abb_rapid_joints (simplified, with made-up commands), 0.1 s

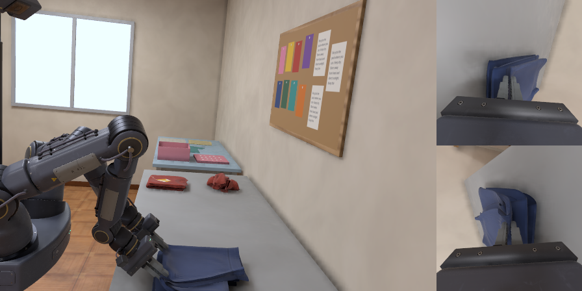R joints -13 66 3 123 -149 63 68, 483 -79 58, 77 -2 -64, -64 2 -77, 7. L joints -59 90 -52 125 -1 -48 -35, 487 112 57, 77 -2 -64, 64 -2 77, 5. Torso joints 584. Base. Camera 436 -1116 642, 17 97 -16, 98 -15 10
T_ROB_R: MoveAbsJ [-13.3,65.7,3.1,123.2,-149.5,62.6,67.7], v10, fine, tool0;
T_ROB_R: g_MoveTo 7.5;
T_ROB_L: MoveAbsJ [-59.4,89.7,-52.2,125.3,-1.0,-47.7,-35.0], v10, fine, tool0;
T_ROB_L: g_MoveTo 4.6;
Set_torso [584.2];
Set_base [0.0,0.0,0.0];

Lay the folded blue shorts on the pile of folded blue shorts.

T_ROB_R: MoveAbsJ [-13.5,67.3,3.2,123.8,-149.8,64.5,68.8], v80, fine, tool0;
T_ROB_R: g_MoveTo 4.7;
T_ROB_L: MoveAbsJ [-58.8,90.3,-50.7,126.1,0.9,-49.3,-36.5], v80, fine, tool0;
T_ROB_L: g_MoveTo 0.0;
Set_torso [585.6];
